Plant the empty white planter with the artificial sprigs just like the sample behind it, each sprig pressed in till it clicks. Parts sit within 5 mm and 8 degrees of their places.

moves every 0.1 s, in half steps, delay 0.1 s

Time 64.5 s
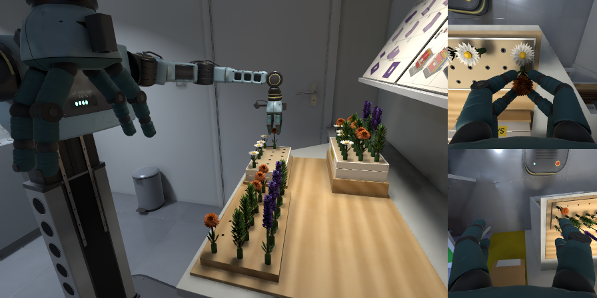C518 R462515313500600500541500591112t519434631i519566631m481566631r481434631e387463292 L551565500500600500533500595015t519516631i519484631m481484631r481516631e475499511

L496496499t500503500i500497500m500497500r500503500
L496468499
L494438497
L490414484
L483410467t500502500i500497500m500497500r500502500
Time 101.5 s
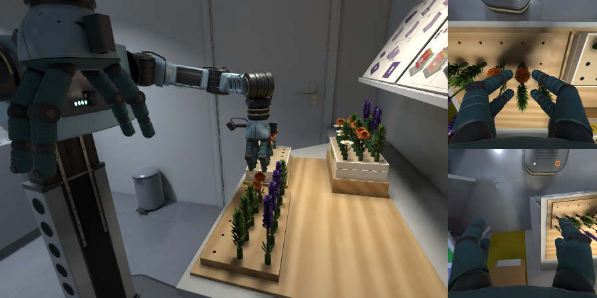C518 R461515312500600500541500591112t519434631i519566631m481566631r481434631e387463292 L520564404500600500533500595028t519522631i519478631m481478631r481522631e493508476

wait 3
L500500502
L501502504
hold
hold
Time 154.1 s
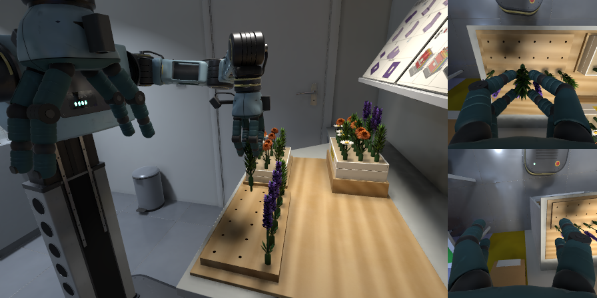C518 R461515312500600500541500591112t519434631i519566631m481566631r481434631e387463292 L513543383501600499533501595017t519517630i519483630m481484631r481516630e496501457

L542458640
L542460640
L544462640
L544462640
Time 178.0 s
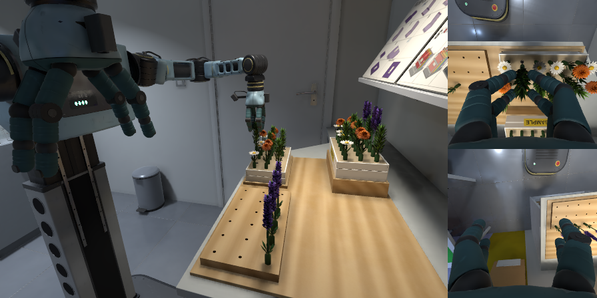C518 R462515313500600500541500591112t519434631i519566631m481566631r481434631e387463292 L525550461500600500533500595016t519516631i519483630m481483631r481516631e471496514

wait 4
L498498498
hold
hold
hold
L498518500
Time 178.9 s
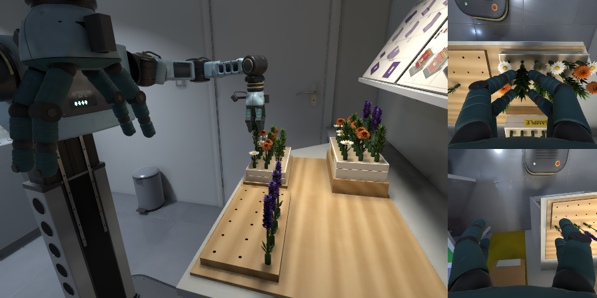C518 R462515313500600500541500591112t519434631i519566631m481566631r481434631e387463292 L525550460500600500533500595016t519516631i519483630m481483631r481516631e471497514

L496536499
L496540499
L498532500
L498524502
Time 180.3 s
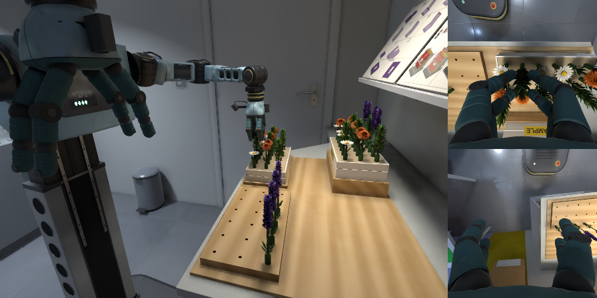C518 R462515313500600500541500591112t519434631i519566631m481566631r481434631e387463292 L525559460500600500533500595016t519516631i519483630m481483631r481516631e471498514

L498522500
L498514500
hold
hold
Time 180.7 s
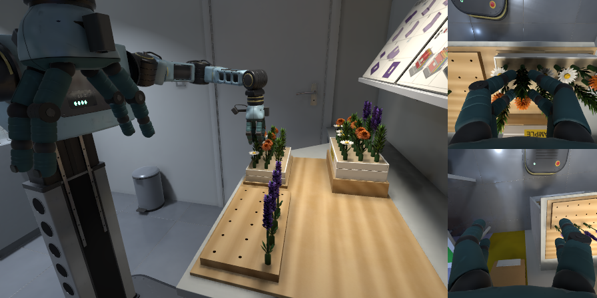C518 R461515312500600500541500591112t519434631i519566631m481566631r481434631e387463292 L525562460501600500533500595016t519516631i519483630m481483631r481517631e471499514

hold
L498502502
L498494502
L498492502
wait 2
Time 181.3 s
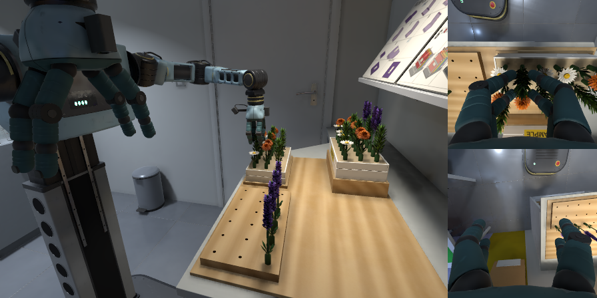C518 R462515313500600500541500591112t519434631i519566631m481566631r481434631e388463292 L525562460500600500533500595016t519516631i519483630m481483630r481517631e471499514

L496494499
Lt499494498i501510496m501511496r501489496
Li501510496m501511496r501489496
Lt500497499i501505498m501506498r501494498
L496496499t501500500i500500501m500501500r500499500
L496498499t500502500i500498500m500498500r500502500
L496500499t500503500i500497500m500497500r500503500
L496484499
L498454500t500502500m500498500
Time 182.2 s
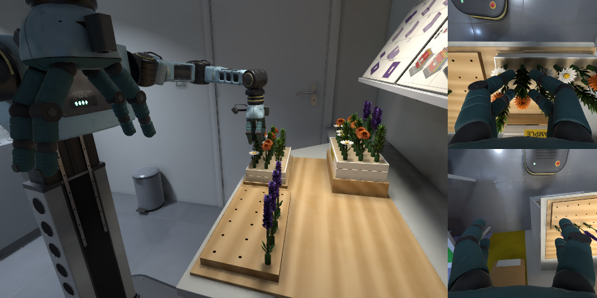C518 R462515313500600500541500591112t519434631i519566631m481566631r481434631e387463292 L525562460500600500533500595021t519518631i519481631m481481631r481519631e471499514

L499426496r500501500
L500412490
L499418469498508498500t500502500i500499500m500499500r500501500e520486485
L503430438495520495500r500501500
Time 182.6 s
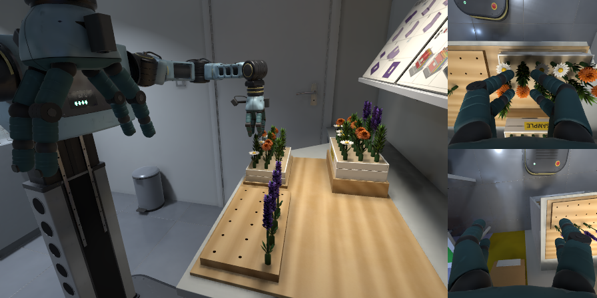C518 R461515313500600500541500591112t519434631i519566631m481566631r481434631e387463292 L525552460500600500533500595024t519520631i519480631m481479631r481521631e471497514

L504450406491534491500i500499500
L506468380490542488500
L508482364488544486500
L507494358488544486500i500499500
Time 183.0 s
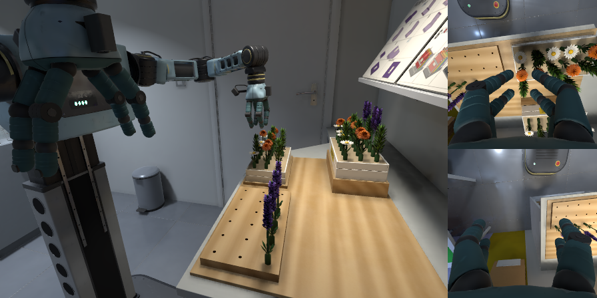C518 R462515313500600500541500591112t519434631i519566631m481566631r481434631e388463292 L527543447504600496547502588027t519522631i519479631m481478631r481522631e477497509

L508502356488544486500
L508508356488546486500
L508512356486546486500e546516412
L508516356486546486500e540514409
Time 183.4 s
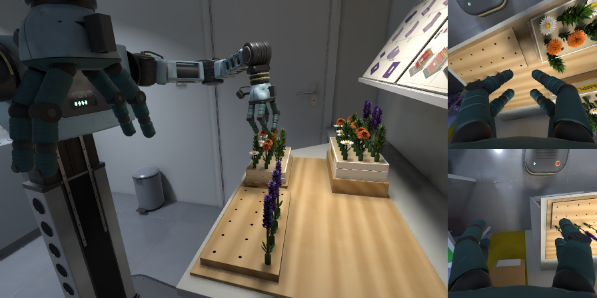C518 R462515313500600500541500591112t519434631i519566631m481566631r481434631e387463292 L529543423509599488568503574028t519522631i519478631m481478631r481522631e487500496

L508518356486544486500t499500500e534514406
L508520356486544486500e529516401
L508520366488536486500e523514402
L508518382491524491500
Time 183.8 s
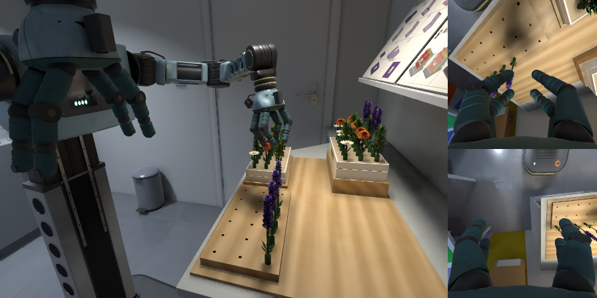C518 R461515312500600500541500591112t519434631i519566631m481566631r481434631e387463292 L530546399512597478584502554028t518522631i519478631m481478631r481522631e493502480

L505514414
L501508452
hold
hold
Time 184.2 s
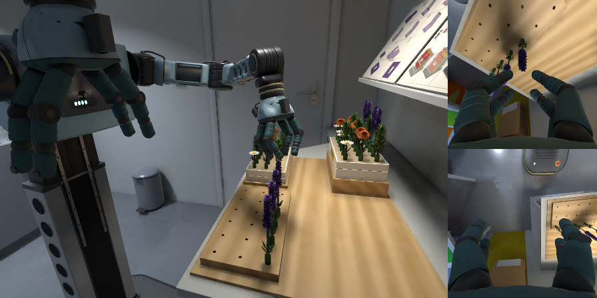C518 R461515312500600500541500591112t519434631i519566631m481566631r481434631e387463292 L532548382513596474590500544028t518522631i519478631m481478631r481522631e495503467

L498500502
hold
hold
hold
hold
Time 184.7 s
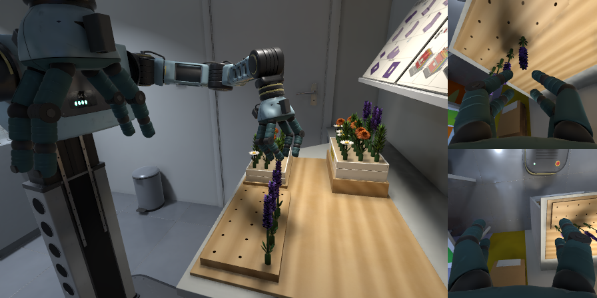C518 R461515312500600500541500591112t519434631i519566631m481566631r481434631e387463292 L532548381513596473590500544028t518522631i519478631m481478631r481522631e495503467

L499500504
hold
hold
hold
L498522502
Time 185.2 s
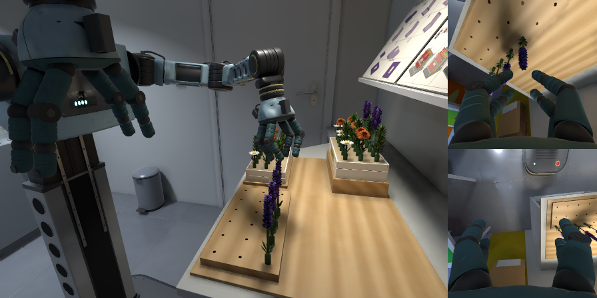C518 R461515312500600500541500591112t519434631i519566631m481566631r481434631e387463292 L532548382513595473590500544028t518522631i519478631m481478631r481522631e495504467

L500544502m500501500r500498500
L500550502t500496499i500506499m500506499r500493498
L500540502t501500500i500500501m500501500r500499500
L498524502t500496499i500506498m500506498r500494498
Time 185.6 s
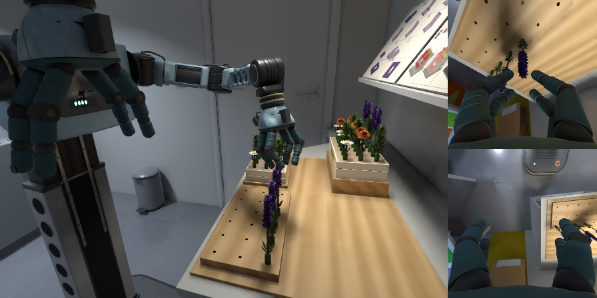C518 R461515312500600500541500591112t519434631i519566631m481566631r481434631e387463292 L532555382513596473590500544024t518520631i519480631m481481631r481518631e495506467

Lt500501501i500499501m500498501r500503501
Li500499500
Lt500496501i500503501m500503501r500497501
Lt500495500
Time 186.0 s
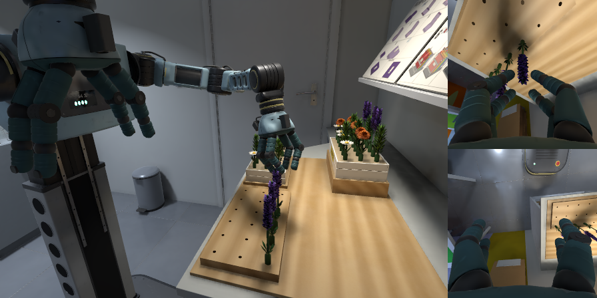C518 R461515312500600500541500591112t519434631i519566631m481566631r481434631e387463292 L532557382513595473590500544024t518521631i519480631m481481631r481519631e494507467

Lt500494500m500505500
Lt500497499i500504499m500503499r500497499
Lt500493497i500511496m500509496r500491496
Lt500489495i500519492m500515493r500485493
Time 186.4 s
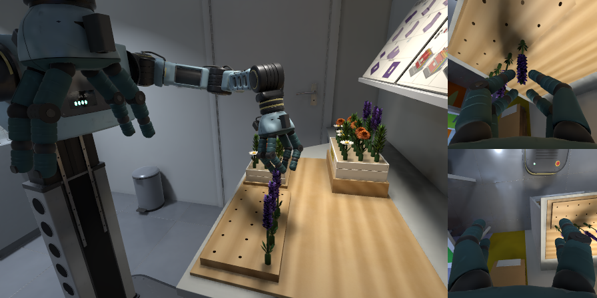C518 R461515312500600500541500591112t519434631i519566631m481566631r481434631e387463292 L532557382513596473590500544019t518517632i519482632m481486631r481514631e494507467

hold
Lt500489495i500519491m500510495r500490495
Li500519492
Li500518492
Lt500490496
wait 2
L500468502
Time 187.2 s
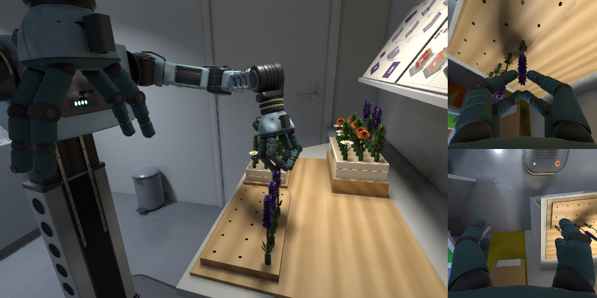C518 R461515312500600500541500591112t519434631i519566631m481566631r481434631e387463292 L532557382513595473590500544013t518514630i519485630m481494627r481506627e494507467

L499434506
L503406521
L508396540
L515396563
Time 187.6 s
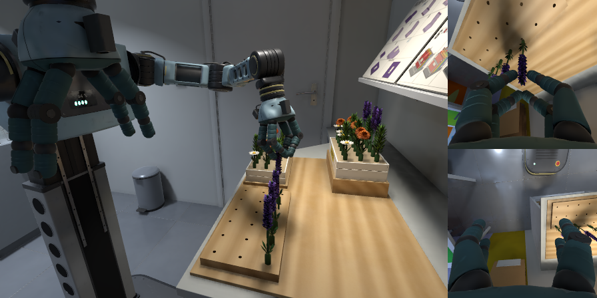C518 R461515312500600500541500591112t519434631i519566631m481566631r481434631e387463292 L532547383513595473590500544013t518514630i519485630m481494627r481506627e495504468

L522398584
L526402599e493458558
L528408611e488458565
L529414618
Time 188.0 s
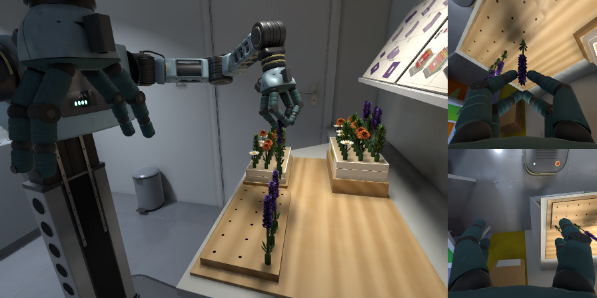C518 R461515312500600500541500591112t519434631i519566631m481566631r481434631e387463292 L536530396513595473590500545013t518514630i519485630m481494627r481506627e494498476

L530422622
L534428626
L535434631
L534442635
